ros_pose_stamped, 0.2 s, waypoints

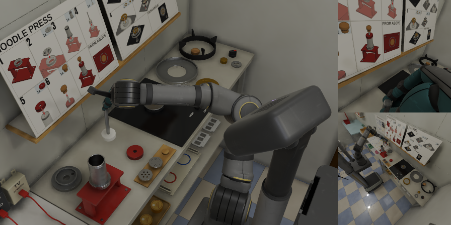R 496 -47 394, 50 15 -85, 31 -95 1, 5, tips 13 27 105, 19 46 107, 4 45 105. Base. Camera -105 617 1186, 36 -63 -69, -87 -50 0
pose: {position: {x: 0.4959, y: -0.0473, z: 0.3944}, orientation: {x: -0.951, y: -0.151, z: -0.268, w: 0.038}}
gripper: {position: 0.0055}
thumb: {thumb_x: 0.0129, thumb_y: 0.0273, thumb_z: 0.1052}
index: {index_x: 0.0189, index_y: 0.0457, index_z: 0.1066}
middle: {middle_x: 0.0038, middle_y: 0.0449, middle_z: 0.1048}
base: {forward: 0.0000, left: 0.0000, turn_left: 0.000}

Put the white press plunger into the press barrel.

pose: {position: {x: 0.4967, y: -0.0473, z: 0.3943}, orientation: {x: -0.951, y: -0.150, z: -0.268, w: 0.039}}
gripper: {position: 0.0000}
thumb: {thumb_x: 0.0157, thumb_y: 0.0355, thumb_z: 0.1030}
index: {index_x: 0.0179, index_y: 0.0394, index_z: 0.1047}
middle: {middle_x: 0.0039, middle_y: 0.0455, middle_z: 0.1054}
base: {forward: 0.0002, left: 0.0405, turn_left: 0.002}
